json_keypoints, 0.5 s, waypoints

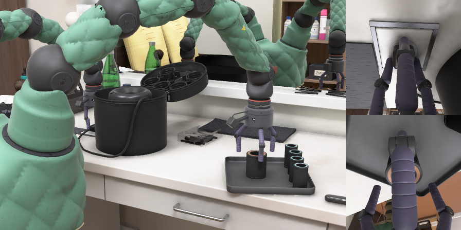R 552 -472 69, -1 0 -100, 0 -100 0, 102. L 694 235 22, -1 0 -100, 50 -87 -1, 39. Camera -770 -928 551, 84 47 -25, 49 -87 -1
{"right": {"points": [552.7, -472.2, 189.1, 552.1, -411.2, 69.1, 551.9, -533.1, 69.1]}, "left": {"points": [694.7, 234.4, 141.8, 708.8, 209.0, 21.7, 679.1, 260.4, 22.0]}}

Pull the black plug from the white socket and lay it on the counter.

{"right": {"points": [527.9, -472.2, 289.7, 527.6, -411.2, 169.7, 527.5, -533.2, 169.7]}, "left": {"points": [653.6, 232.3, 187.7, 673.2, 211.9, 68.4, 646.2, 253.9, 67.3]}}
